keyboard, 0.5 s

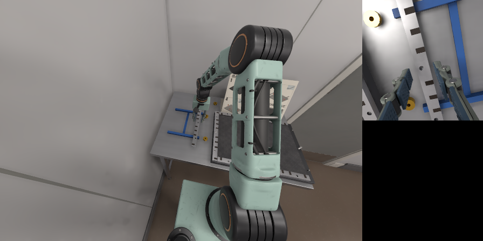R 118 647 517, 0 100 -1, -98 1 21, 42. Base. Head 12 52. Camera 714, 0 79 62, 100 0 0

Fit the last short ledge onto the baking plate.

> f21
